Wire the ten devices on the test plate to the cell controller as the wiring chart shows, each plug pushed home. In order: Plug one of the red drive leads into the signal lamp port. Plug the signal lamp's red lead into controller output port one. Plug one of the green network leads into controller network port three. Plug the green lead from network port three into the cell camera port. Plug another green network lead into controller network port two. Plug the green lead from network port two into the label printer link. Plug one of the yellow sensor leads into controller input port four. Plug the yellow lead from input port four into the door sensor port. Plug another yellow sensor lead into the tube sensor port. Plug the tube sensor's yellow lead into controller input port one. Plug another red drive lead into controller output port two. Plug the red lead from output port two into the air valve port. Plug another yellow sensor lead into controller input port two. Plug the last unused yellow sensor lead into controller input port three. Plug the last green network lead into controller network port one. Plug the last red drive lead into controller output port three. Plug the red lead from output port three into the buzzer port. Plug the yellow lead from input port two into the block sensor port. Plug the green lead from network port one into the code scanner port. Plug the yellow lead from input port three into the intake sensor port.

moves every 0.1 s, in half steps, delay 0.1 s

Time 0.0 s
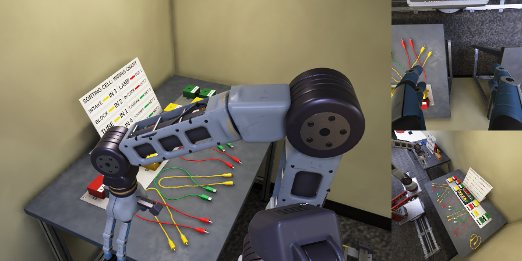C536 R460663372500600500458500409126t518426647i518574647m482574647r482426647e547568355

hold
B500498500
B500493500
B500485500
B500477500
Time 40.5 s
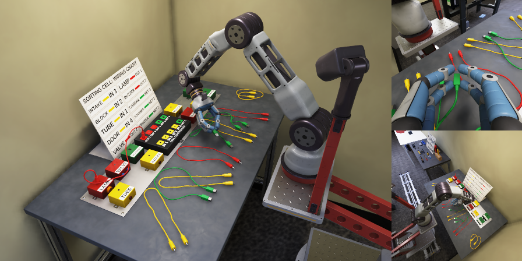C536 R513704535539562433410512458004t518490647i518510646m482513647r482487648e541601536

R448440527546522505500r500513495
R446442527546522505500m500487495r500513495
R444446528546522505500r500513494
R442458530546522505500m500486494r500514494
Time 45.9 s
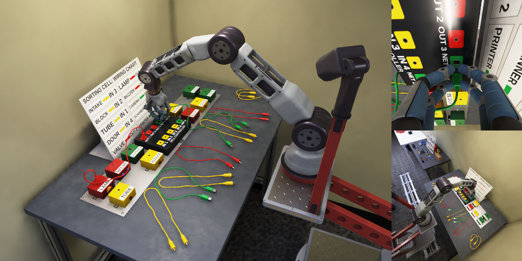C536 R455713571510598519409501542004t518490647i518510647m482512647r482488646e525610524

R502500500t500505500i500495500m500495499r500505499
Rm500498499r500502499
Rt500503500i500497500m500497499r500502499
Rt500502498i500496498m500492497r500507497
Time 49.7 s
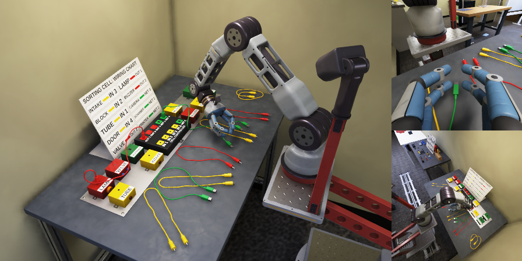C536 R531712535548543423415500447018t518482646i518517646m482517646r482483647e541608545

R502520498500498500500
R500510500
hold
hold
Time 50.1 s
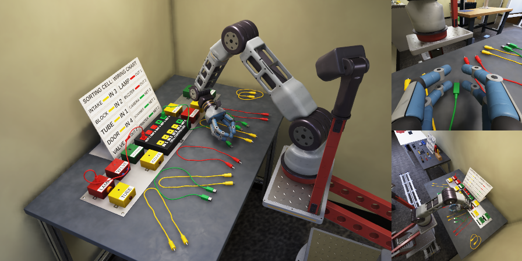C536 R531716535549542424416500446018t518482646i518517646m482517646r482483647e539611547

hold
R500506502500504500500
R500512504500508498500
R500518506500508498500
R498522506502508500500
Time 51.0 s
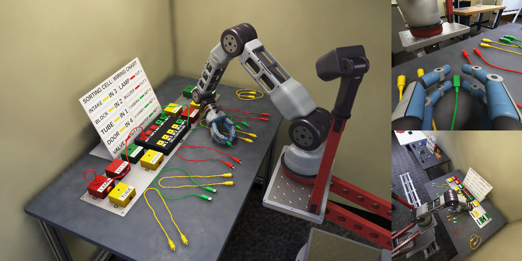C536 R531723536544543421412500452018t518482646i518517646m482517646r482483647e539615551

hold
hold
R500502500500500500500t500501500i500499500m500499500r500502500
Rt500504500i500496500m500496500r500505500
Rt500504500
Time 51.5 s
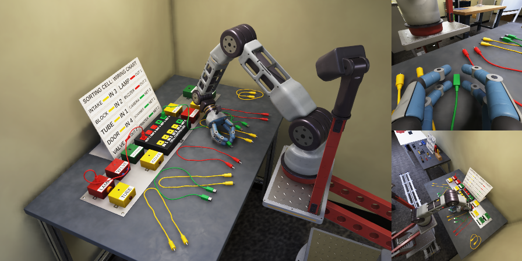C536 R531723536544542421412500452018t518483646i518517646m482517646r482483647e538617551

Rt500504500i500496500r500505500
Rt500504500i500495500m500495500r500506500
Rt500504500m500495500
Rt500504500i500495500m500499500r500501499
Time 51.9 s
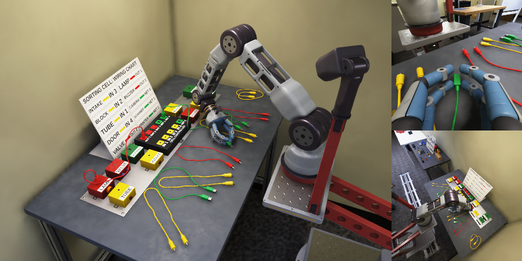C536 R531723536544543421412500452007t518488646i518512646m482515647r482486647e538617551

Rt500504500i500495500m500500499r500501499
Rt500504500i500495500m500500499
Rt500504500i500495500
Rt500503499i500495498m500493498r500507498
Rt500512493i500481489m500479491r500522490
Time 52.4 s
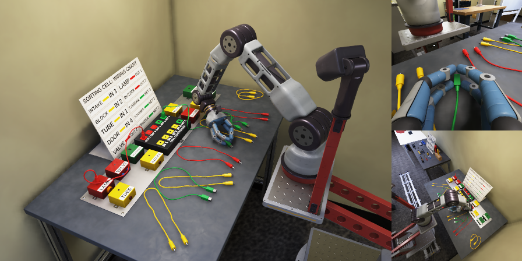C536 R531723536544543421412500452000t518493647i518507647m482515647r482486647e538617551

Rt500510494i500484490m500481492r500519491
Rt500507496i500489494m500486495r500515494
R500500500t500500499i500499498m500492498r500507497
R500496500t500495501i500506501m500497500r500502500
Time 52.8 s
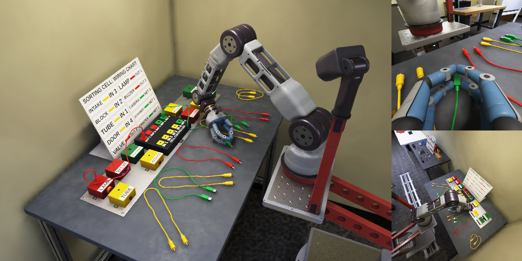C536 R531724536544542421412500452000t518494646i518505645m482513646r482488646e538617551

R500488500t500495501i500506501m500497500
R500474500m500496500r500503500
R500462500m500495499r500504499
R500460500m500494499r500505499
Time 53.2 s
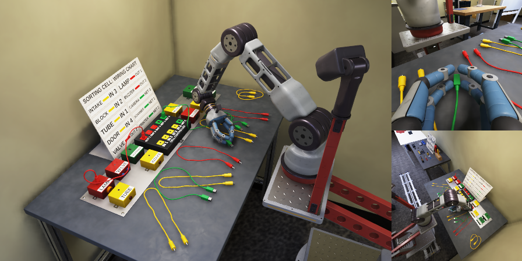C536 R531721536544543421412500452005t518489646i518510646m482514647r482486648e539614550

R498466500r500506498
R498480500t500501500i500499500m500493498r500507498
R500494500
Rm500493497r500508497
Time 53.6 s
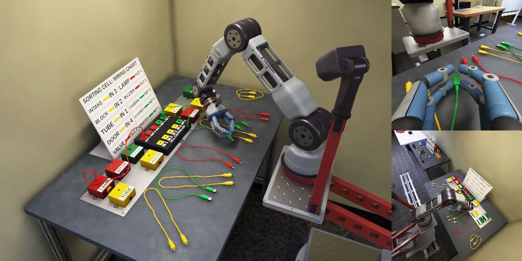C536 R531714536544543421412500452006t518489646i518511646m482513648r482486648e541610548

Rm500492497r500509497
hold
Rm500491496r500510496
R495492510504502500500
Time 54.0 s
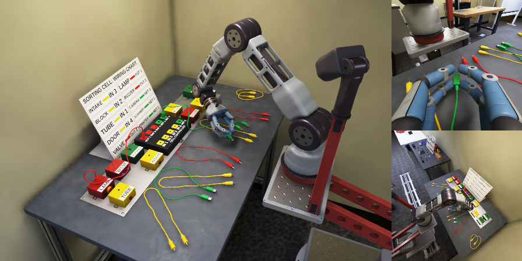C536 R531714536544543421412500452004t518490646i518510646m482513648r482487648e541610548

R491484521510506501500m500490496r500511495
R483468541522510501500
R474456558530514502500m500489496r500512495
R469444572538516502500
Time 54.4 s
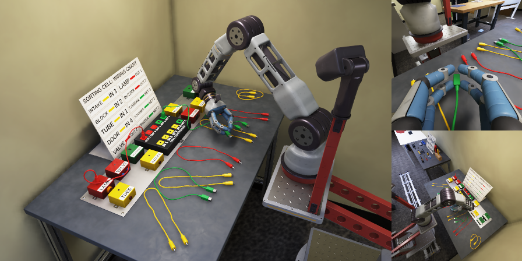C536 R529710541540549423410504456004t518490646i518510646m482513647r482487647e545606547

R465438580542518501500
R463434582544520501500m500488495r500513495
R460438584544520503500m500487495
R460442586544520503500r500514495
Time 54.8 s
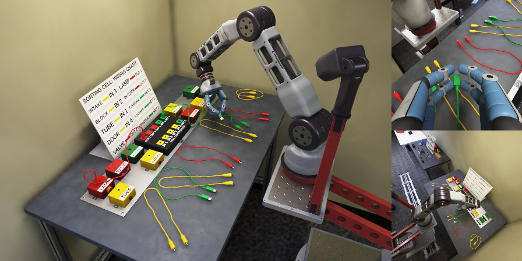C536 R521698558530571437405514471004t518490646i518510646m482513647r482487647e553597542

R460450586544520501500
R458464589546520503500m500486494r500515494
R456478593546520503500
R455492599544520503500m500485494r500515494
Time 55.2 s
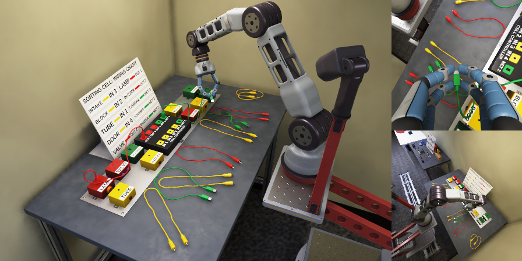C536 R512687578521589460402519492004t518490646i518510646m482513647r482487647e556593539

R453502601544520503500
R453508603546520501500m500484494r500516493
R451508603546520501500
R451510605546520503500m500483493r500517493
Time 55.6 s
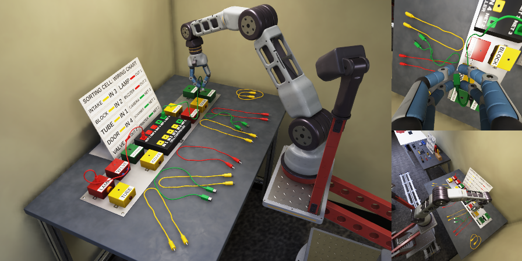C536 R502686601515598489402517514004t518490646i518510646m482513647r482487647e552597542

R451510605546518503500
R451514603546518503500r500518492
R453518599544518503500m500482492
R460526584536516502500
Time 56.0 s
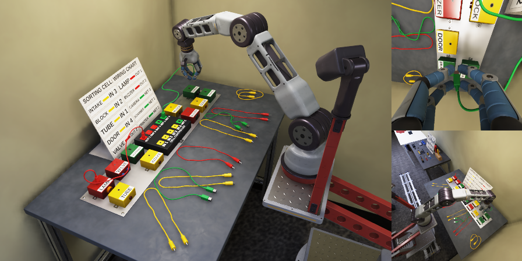C536 R491688625515597519406508533004t518490646i518510646m482513647r482487647e545606547

R470540562528512500500r500519492
R482550537518506499500m500481491
R491554517510502501500r500519491
R498544506r500520491
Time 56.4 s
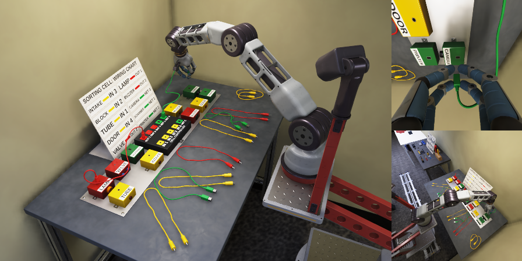C536 R485695640517591537409500542004t518490646i518510646m482513647r482488647e539616551

R500530500m500480491
hold
Rr500521490
R500502500m500479490
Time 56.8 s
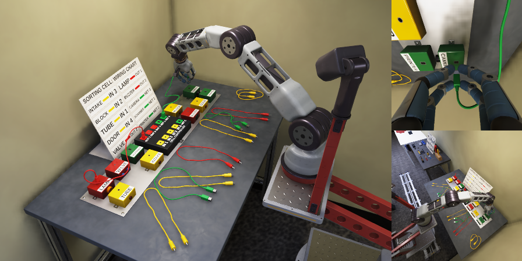C536 R485702641517591539409498542004t518490646i518510646m482512647r482487647e538618552

R500502500
Rr500522490
Rm500478490
Rr500523489
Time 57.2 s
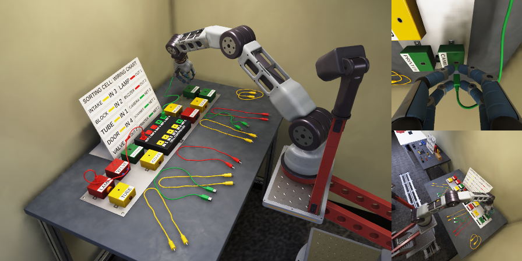C536 R485702641517591539409498542004t518490646i518510646m482512647r482488647e538618552

hold
Rm500477489
R500504500
R500514500r500524488
R502524502
R502530502502500500500m500476488
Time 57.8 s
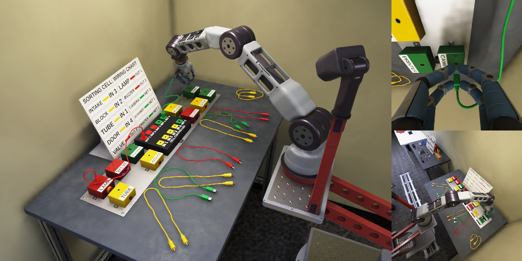C536 R484704641516591539409498542004t518490646i518510646m482512647r482488647e537619552

R500530500r500525488
R500524500
R500518500m500475488r500525487
R500514500
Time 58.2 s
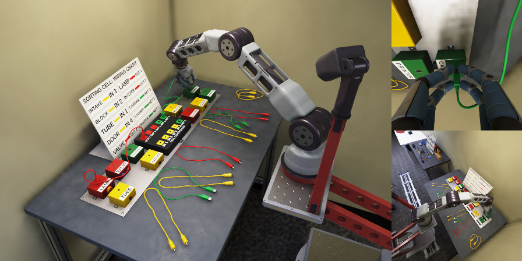C536 R485710641517590540409498542004t518490646i518510646m482512647r482488647e537621553

R500512500m500475487r500526487
R500508500m500474487
R500508500r500526487
hold
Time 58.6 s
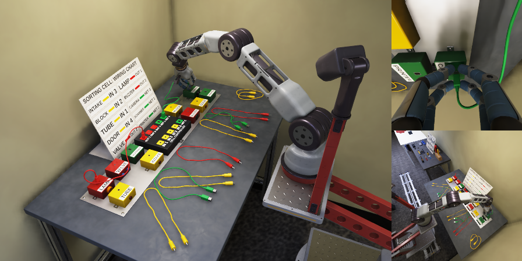C536 R485711641516590540409498542004t518490646i518510646m482512647r482488647e536621553

Rm500473486r500527486
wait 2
R502504500486500505500
R502502500475500510500m500472486r500528486
R504504502471500512500
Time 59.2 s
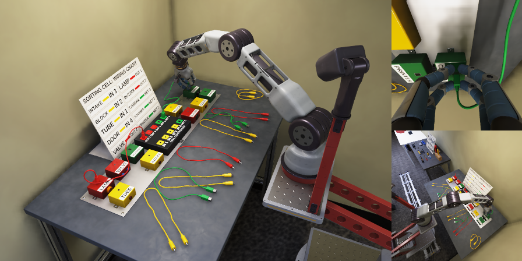C536 R485711641514593534410498543004t518490646i518510646m482512647r482488647e537622554

R502506500471498512500m500472485
R502510502481498509500m500471485r500528485
R500518498
R500522496r500529485
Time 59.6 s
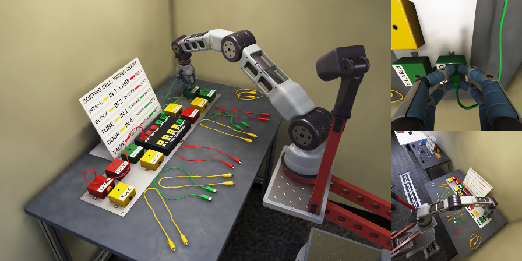C536 R485711641507598521409498542004t518490646i518510646m482512647r482488647e540625559

R500524498
R500526498m500470485
R500522498r500529485
R500522498
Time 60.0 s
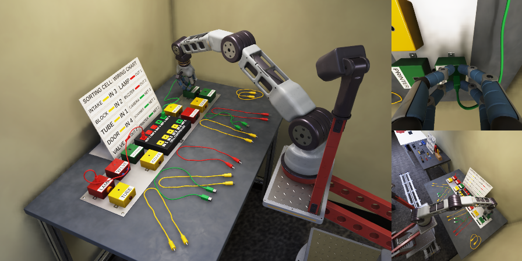C536 R485713641507597521409497542004t518490646i518510646m482512647r482488646e539626559

Rm500470484r500530485
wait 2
R502510498m500469484
R502500500t500501500i500499500m500483493r500517493
R502500500t500505500i500496500m500495498r500505498
Rm500498499r500502499
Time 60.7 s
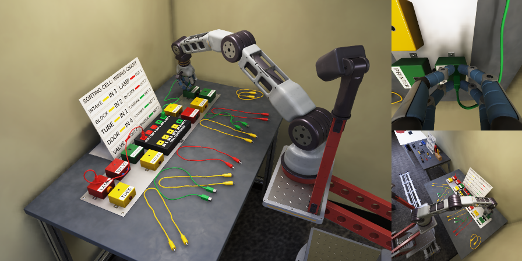C536 R485713641507598521409498542004t518490646i518510646m482512647r482488647e539626559

Rt500505500i500496500m500498499r500501499
Ri500496500
Rt500498500i500501500m500499499r500500499
Rt500491500i500507500m500503500r500496500
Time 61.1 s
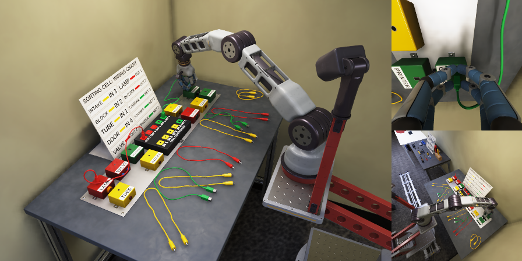C536 R485713641507598520409498542000t518494647i518507647m482514647r482487647e539626560

Rt500487499i500512499m500505499r500494500
Rm500505500
Rt500494500
hold
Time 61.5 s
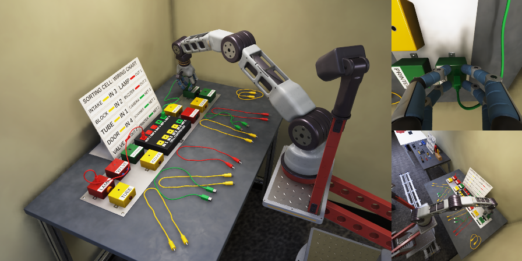C536 R485713641507598520409498542020t518482646i518517646m482519647r482481647e540626560

hold
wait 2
R500490500
R500478500
R500462500
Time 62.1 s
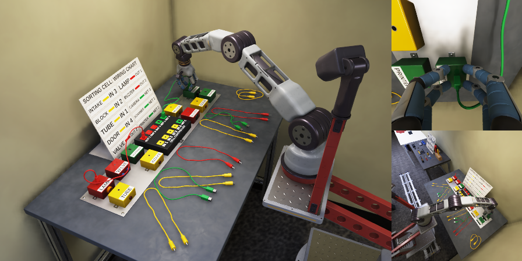C536 R485712641507598520409498542023t518480647i518519646m482520647r482481647e540626560

R500448500
R507436492496498500500
R515436481490494499500
R530446464480488497500
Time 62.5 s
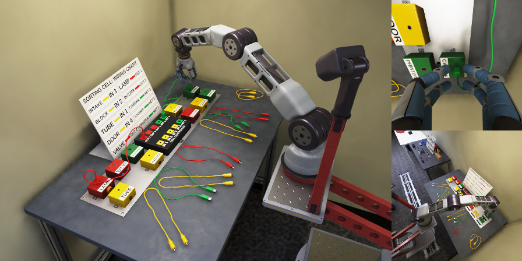C536 R485701640507598519409498541023t518481647i518519646m482520647r482481647e541622558

R544462447472482496500t500502500i500499500m500498500r500502500
R557474432464476496500t500503499i500497499m500496499r500504499
R563482422458474493500t500507498i500491497m500490497r500509497
R567486420456472493500t500501500i500499500m500499500r500501500
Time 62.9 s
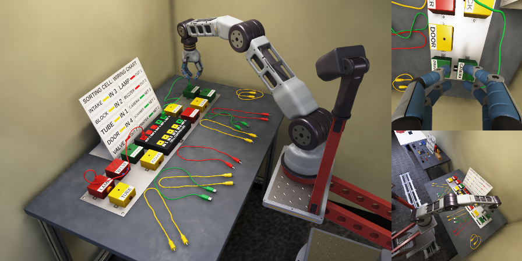C536 R494692628508600501404507528020t518482647i518519646m482518647r482482646e547613555

R565488420456472493500t500499501i500501501r500498501
R565496420456472493500t500497501
R565506422454472493500
R563514424454472493500
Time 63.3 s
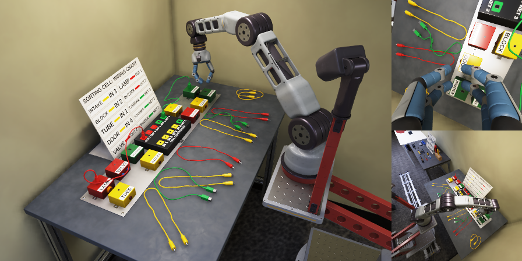C536 R509690610515595473401517504017t518483647i518517646m482517647r482483646e553606554

R561524426456472493500
R561532426456472493500
R561538426454472493500
R561540426454472493500
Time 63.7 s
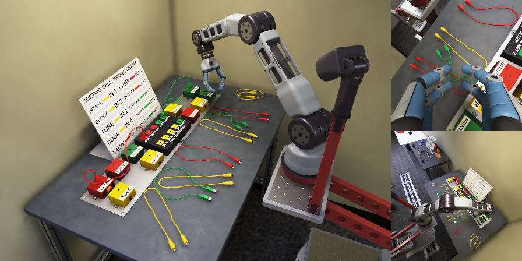C536 R523694593527581448404518477018t518483647i518517646m482517647r482483647e555606554

R559540426456470495500
R557540428456470495500
R555542431458472493500
R548544441464478494500
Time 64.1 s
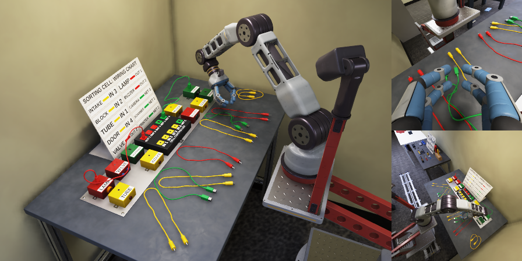C536 R536702577543560433413509452018t518483647i518517646m482517647r482483647e553609556

R537546452472482496500
R522546469482488497500
R511542485492494497500
R504532494
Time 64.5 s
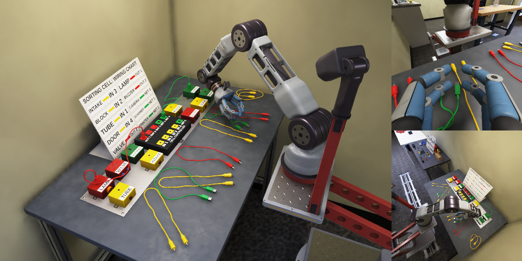C536 R544711566555543428420500440018t518483647i518517646m482517647r482483647e549615559

R502520498500498500500
hold
R500502500
hold
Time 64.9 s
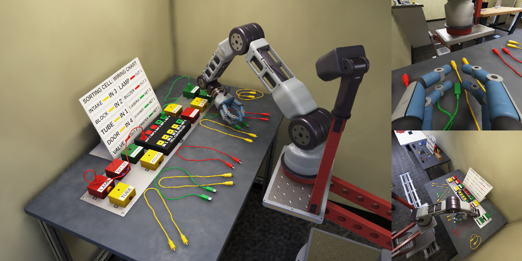C536 R545716565556542429421500438018t518483647i518517646m482517647r482483647e547618560

hold
R498508502
R496518504
R496524504
R496524502
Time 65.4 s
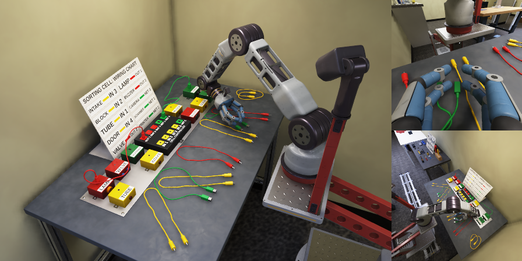C536 R545718566556542429421500438018t518483647i518517646m482517647r482483647e547620561

R498520502
R500514502t500501500i500499500m500499500r500501500
R504506502t500503499i500496499m500495499r500505499
R506502504t500501500i500499500m500499500r500501500
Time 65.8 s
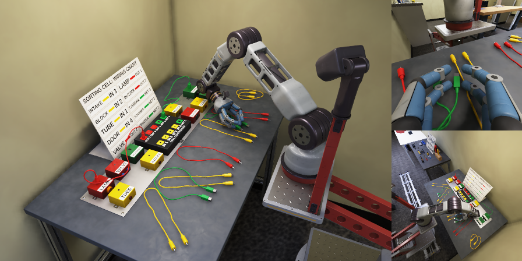C536 R544722566556542429421500438018t518483647i518517646m482517647r482483647e545623563

R508504507
R506506504
R504508502
R502508500
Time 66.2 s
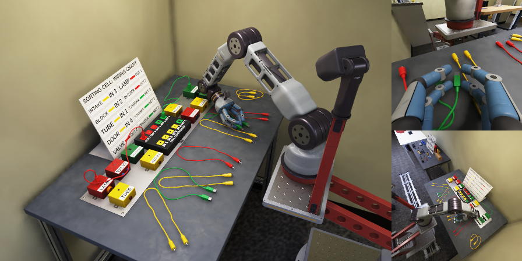C536 R546723567556542429421500438016t518484647i518516646m482516647r482484646e546624563

R500506500
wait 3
R498502500t500502500i500499500m500499500r500501500
Rt500505500i500496500m500495500r500505500
hold
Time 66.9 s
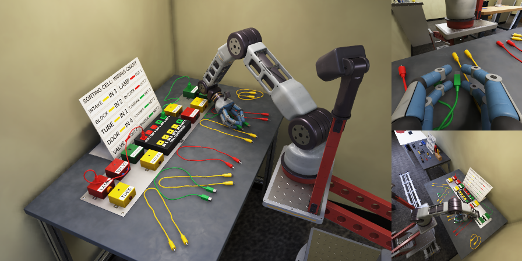C536 R546723567556542429421500438016t518484647i518516646m482516646r482484647e546624564

Rt500505500i500496500m500495500r500505500
Rt500505500i500496500m500499499r500500499
Rt500505500i500496500m500499499r500500499
Rt500505500i500496500
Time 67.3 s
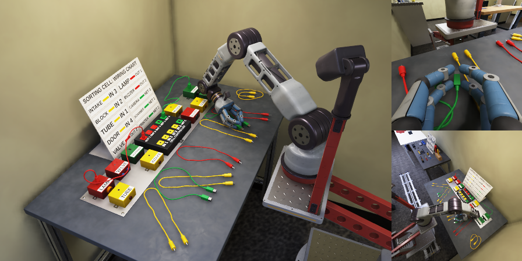C536 R545723567556542429421500438005t518490647i518511646m482514647r482486647e546624564

Rt500504500i500496500
Ri500496500m500499500
Rt500503498i500495498m500495498r500505498
Rt500508496i500489495m500488496r500512496
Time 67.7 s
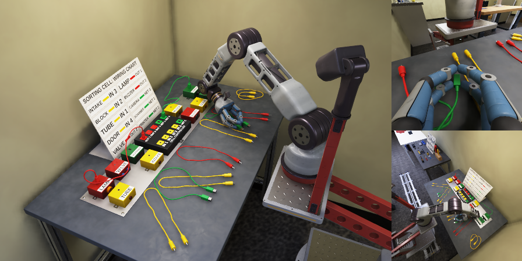C536 R546723567556542429421500438000t518495647i518508647m482515647r482486646e546624564

Rt500505497i500492496m500490497r500510497
Rt500499499i500499499m500493499r500505499
R500498500t500495500i500503500m500496500r500502500
R502490500t500495501i500504501
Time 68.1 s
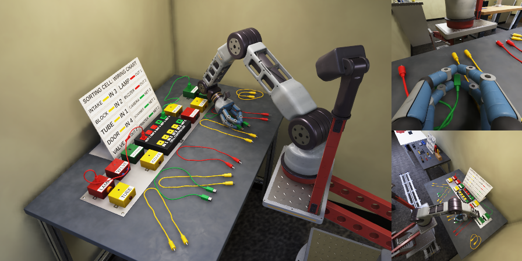C536 R545723567556542429421500438000t518495646i518507646m482514647r482487646e546624564

R502474498i500503500m500495499r500503500
R500460500r500504500
R498458500m500494499r500505500
R500468500m500494498r500506498
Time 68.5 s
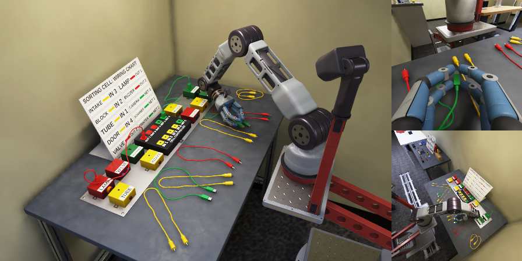C536 R546718567556542429421500438004t518490647i518510646m482513648r482486648e547621562

R500482500m500493498r500507498
R500494500r500508497
Rm500492497
Rr500509497
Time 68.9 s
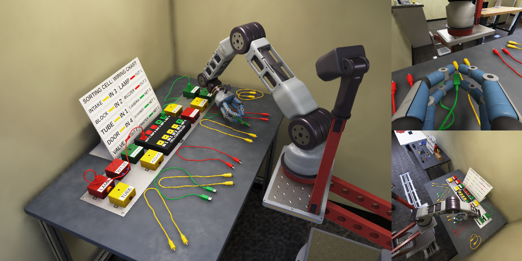C536 R546714567556542429421500438005t518490647i518511646m482513648r482486648e548618561

Rm500491497
R498498500m500491496r500510496
R494494500504502500500m500490496
R488486499510506503500r500511496
R478472497520512503500r500511496
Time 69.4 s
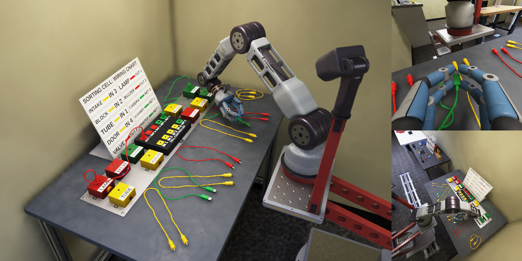C536 R545713567555544429421501439005t518490647i518511646m482513648r482487648e548617560

R466460494530516504500m500489495r500511495
R456450491538520504500r500512495
R450444491544522505500m500488495
R449440491546524505500r500513495
